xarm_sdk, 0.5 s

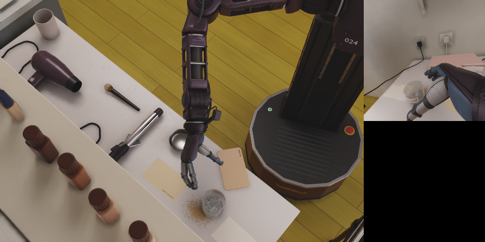R 591 -311 112, 40 69 -61, 88 -47 4, 81, tips 13 -10 103, 18 89 104, 3 90 105, -11 90 102, -24 88 86. Camera 992 -213 1192, -44 -18 -88, -32 95 -3
arm.set_servo_cartesian([591.1, -311.5, 112.3, 176.0, -52.6, 65.2])
arm.set_gripper_position(850)
arm.move_thumb(12.6, -10.4, 103.3)
arm.move_index(17.7, 89.0, 104.3)
arm.move_middle(3.3, 89.6, 105.3)
arm.move_ring(-10.5, 89.9, 102.2)
arm.move_little(-23.7, 87.8, 85.8)

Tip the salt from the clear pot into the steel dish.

arm.set_servo_cartesian([604.3, -337.1, 80.3, 180.0, -62.2, 57.4])
